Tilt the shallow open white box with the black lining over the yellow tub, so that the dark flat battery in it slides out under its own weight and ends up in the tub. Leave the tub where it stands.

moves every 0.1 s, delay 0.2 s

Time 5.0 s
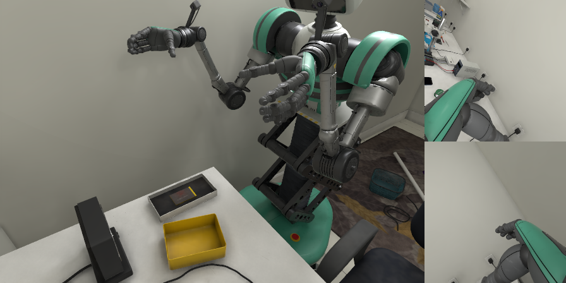C536 R458559445495516401404472501096t515488623i521606624m504606625r487607622l472604602e521632517 L518551362405523480479497598096t515512623i521394624m504394625r487393622l472396602e586621395

hold
Lt500501499i500498499
Lt500508497i500491496m500495498r500498499
Lt499515492i500484491m500490494r500492495l499495497
Lt501520487i500478485m500481487r500485490l499489492
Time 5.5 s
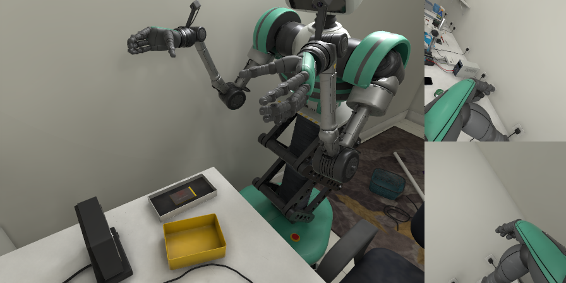C536 R458559445495516401404472501096t515488623i521606624m504606625r487607622l472604602e521632517 L518551361405523480479497598096t515512623i521394624m504394625r487393622l472396602e586621395

Lt502518486m500481486r500482488l498482484
Lt499511490i500489489r500488491l499486487
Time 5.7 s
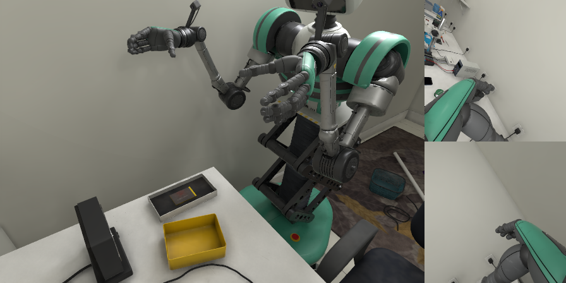C536 R458559445495516401404472501096t515488623i521606624m504606625r487607622l472604602e521632517 L518551362405523480479497598096t515522619i521386620m504387622r487389619l471393601e586621395

Lt499506494m500493494r500492494
Lr500494495l499496495
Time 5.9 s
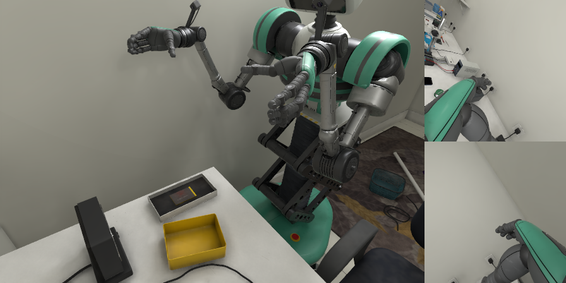C536 R458559445495516401404472501096t515488623i521606624m504606625r487607622l472604602e521632517 L518551362405523480479497598096t516530613i521375613m504377614r487380613l471385595e586621395

Lt500499500i500501501m500501501r500498498l500499499
L499503502498502499500t500494505i500508506m500507506r500508506l502506507
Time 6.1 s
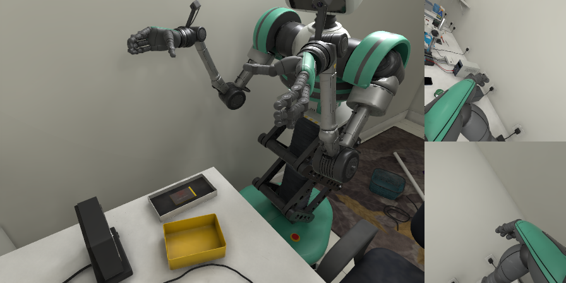C536 R458559445495516401404472501096t515488623i521606624m504606625r487607622l472604602e521632517 L518551361405523480479497598096t515536607i521371608m504371609r487374608l470378587e586621395

L497507504495504498500t500488509i500513510m500512510r500512510l502510510
L496511505492507497500t500489509i500513509m500512509r500512509l501506506
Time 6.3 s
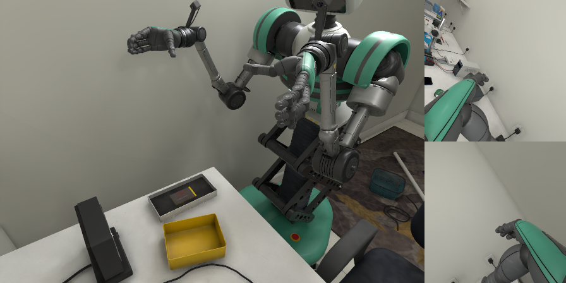C536 R458559445495516401404472501096t515488623i521606624m504606625r487607622l472604602e521632517 L518551362405523480479497598096t515536607i521371607m504370609r487370606l470377586e586621395

L494514506489509496500t500491507i500504504m500506504r500505504l500504504
L493517507487510495500t500494504i500504503m500504503r500503502l500502502
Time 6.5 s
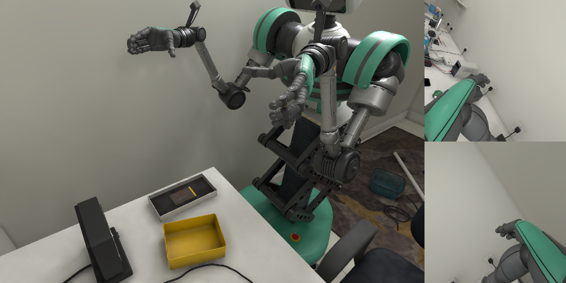C536 R458559445495516401404472501096t515488623i521606624m504606625r487607622l472604602e521632517 L518552362405524482481501598096t515531611i521377613m504376614r487378612l471382592e588622396

L492519508487511495500i500504501m500503500
L492519508486512495500t500506496i500503502m500502502
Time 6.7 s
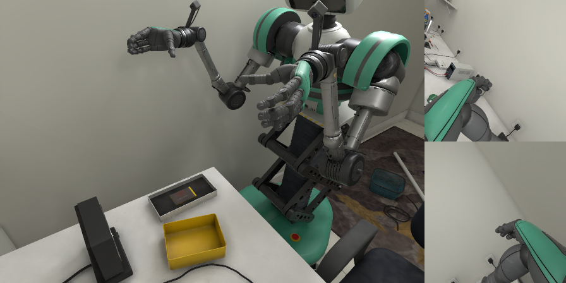C536 R458559445495516401404472501096t515488623i521606624m504606625r487607622l472604602e521632517 L516556364404526486488509599096t515524616i521384617m504383619r487383616l472386595e592625396

L492519508486512495500t500503499m500501501
L492519509486511495500t500497501i500498499m500499500e531504495
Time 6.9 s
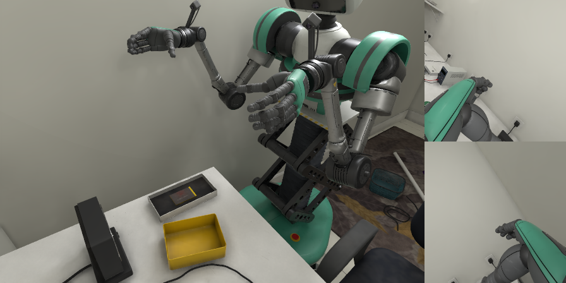C536 R458559445495516401404472501096t515488623i521606624m504606625r487607622l472604602e521632517 L514560366405529491497519598096t515521618i521385618m504384620r487384616l472387596e598628396

L492519509486511495500t500483506i500507502m500504501
L492519509486512495500t500500499i501500500m500501500
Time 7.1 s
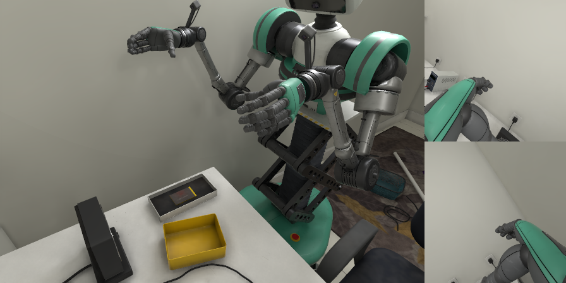C536 R458559445495516401404472501096t515488623i521606624m504606625r487607622l472604602e521632517 L512564368405532497507529595096t515525616i521385619m504385620r487384617l472387596e605629396

L492519509486512494500t500501500i500499500
L491519509486512494500t500494502i500502501m500502501
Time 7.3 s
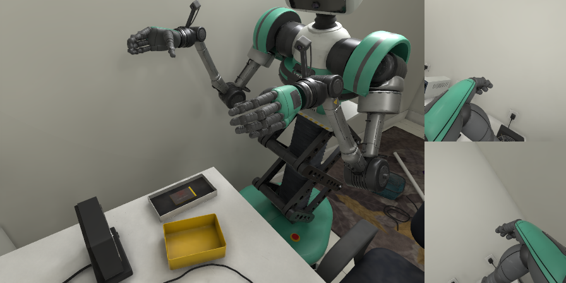C536 R458559445495516401404472501096t515488623i521606624m504606625r487607622l472604602e521632517 L511568370407535501516539591096t515519619i521387619m504385620r487384617l472387596e611630394

L491519508486512495500t500502500i500499500m500499500
L492519508486511495500t500503499
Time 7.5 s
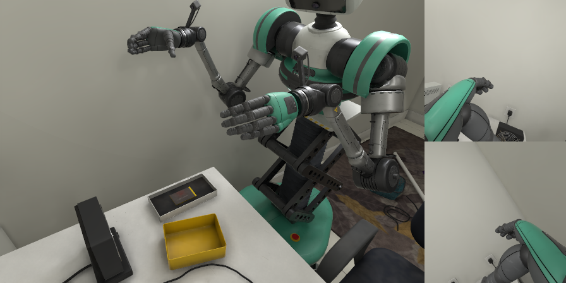C536 R458559445495516401404472501096t515488623i521606624m504606625r487607622l472604602e521632517 L509573372409540505526547584096t515519619i521387619m504386620r487384617l472387596e617629393

L492519509487511495500t500507497i500497499
L491519510487512495500
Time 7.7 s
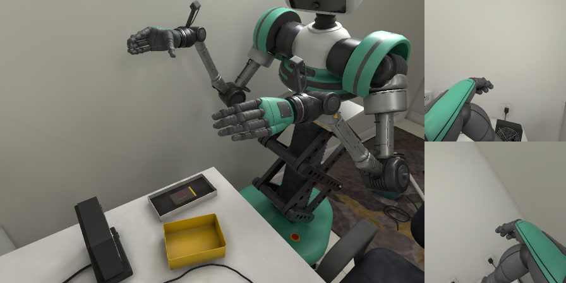C536 R458559445495516401404472501096t515488623i521606624m504606625r487607622l472604602e521632517 L507577374411545509535554576096t515514621i521389620m504387621r487384617l472387596e622627390

L491519510486512494500
L491518509486512494500m500499500
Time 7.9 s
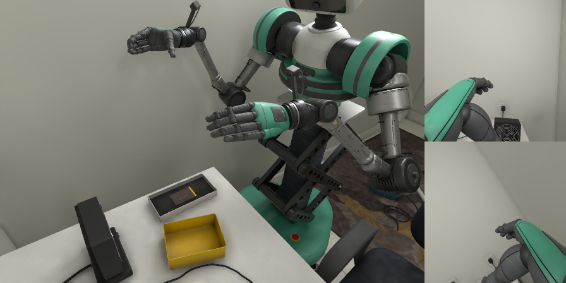C536 R458559445495516401404472501096t515488623i521606624m504606625r487607622l472604602e521632517 L505583376414550512545561565096t515521618i521386619m504386621r487384617l472387596e627623386

L491518509486512495500
L491519509486512495500
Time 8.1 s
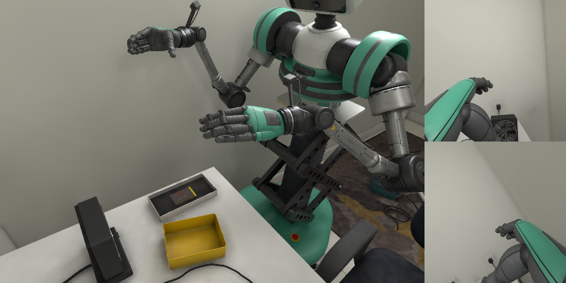C536 R458559445495516401404472501096t515488623i521606624m504606625r487607622l472604602e521632517 L503586378417554514552564556096t515521618i521386619m504385621r487384617l472387596e628621384

L491519510486511495500
L491518510486511495500
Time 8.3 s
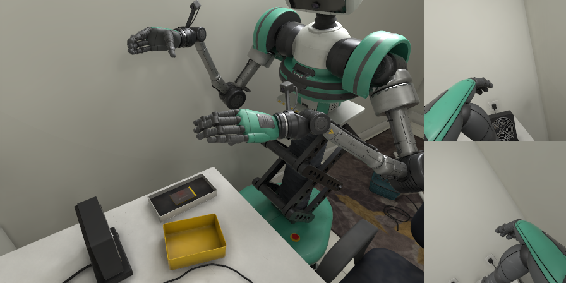C536 R458559445495516401404472501096t515488623i521606624m504606625r487607622l472604602e521632517 L501590380421559515559567544096t515521618i521386619m504385621r487384617l472387596e630616380

L491518510486512494500
L491519509486512494500
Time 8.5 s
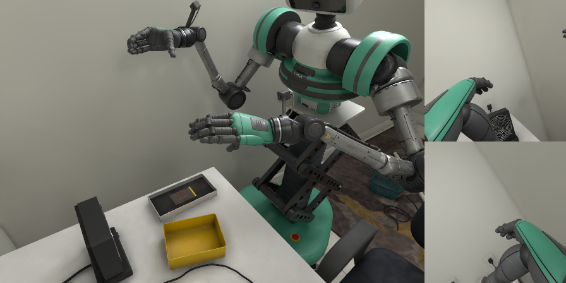C536 R458559445495516401404472501096t515488623i521606624m504606625r487607622l472604602e521632517 L499595382425564515565569532096t515521618i521386619m504385621r487384617l472387596e631611376

L492519509487511495500
L492519510487511495500
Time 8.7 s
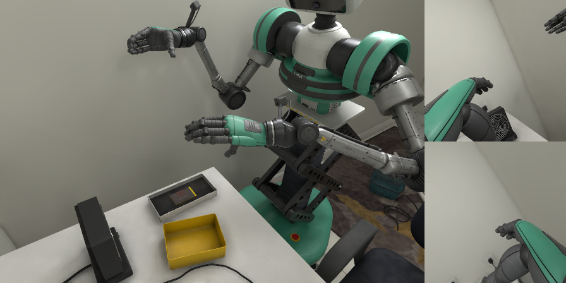C536 R458559445495516401404472501096t515488623i521606624m504606625r487607622l472604602e521632517 L498599384429569514570569518096t515521618i521386619m504385621r487384617l472387596e630606373

L491518510486512495500
L491518510486512495500
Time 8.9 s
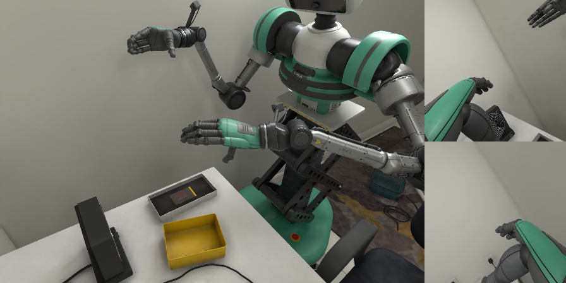C536 R458559445495516401404472501096t515488623i521606624m504606625r487607622l472604602e521632517 L496603386433573513574567505096t515521618i521386619m504385621r487384617l472387596e628602371

L491519511486512494500
L491519511485512494500
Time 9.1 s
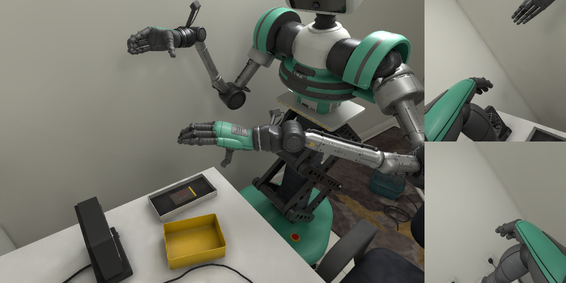C536 R458559445495516401404472501096t515488623i521606624m504606625r487607622l472604602e521632517 L494608388437577511577564492096t515521618i521386619m504385621r487384617l472387596e625599369

L491519510485512495500
L491519511486511495500
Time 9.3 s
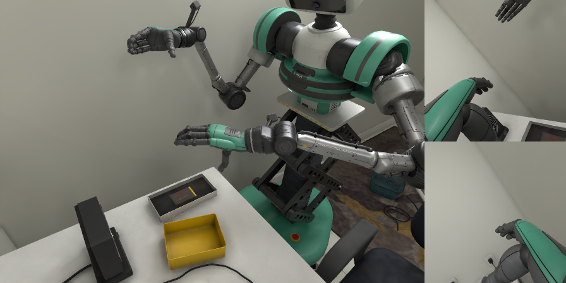C536 R458559445495516401404472501096t515488623i521606624m504606625r487607622l472604602e521632517 L492612390442581509578559479096t515521618i521386619m504385621r487384617l472387596e621598369

L491519511486511495500
L491519511486512495500
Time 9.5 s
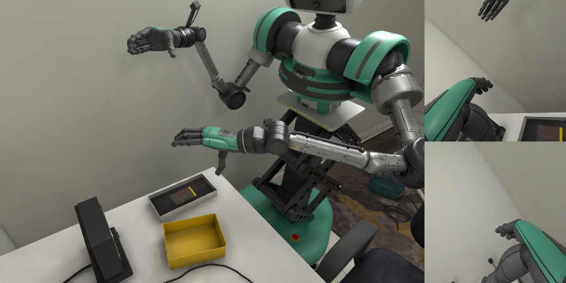C536 R458559445495516401404472501096t515488623i521606624m504606625r487607622l472604602e521632517 L490618392447585503578551463096t515521618i521386619m504385621r487384617l472387596e615599369

L491519511486512494500
L491519510486511495500
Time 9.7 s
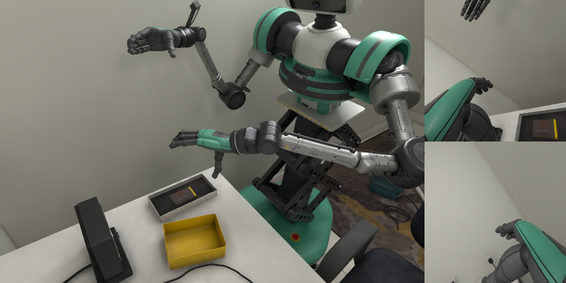C536 R458559445495516401404472501096t515488623i521606624m504606625r487607622l472604602e521632517 L488621394449586500577545454096t515521618i521386619m504385621r487384617l472387596e613599370

L491519510486511495500
L492520511486511495500
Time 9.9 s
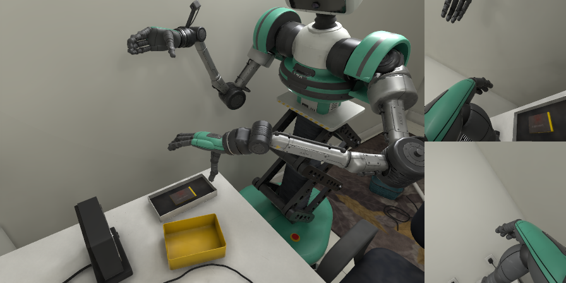C536 R458559445495516401404472501096t515488623i521606624m504606625r487607622l472604602e521632517 L487625396453588495574536443096t515521618i521386619m504385621r487384617l472387596e608599370

L492519511486511495500
L492517509487511495500
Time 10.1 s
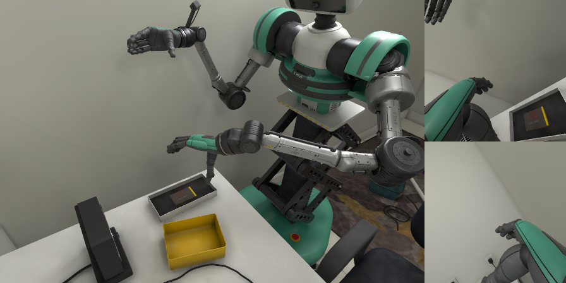C536 R458559445495516401404472501096t515488623i521606624m504606625r487607622l472604602e521632517 L485630398456589490570527434096t515521618i521386619m504385621r487384617l472387596e603600372

L493514508489509496500
L495512507491507497500
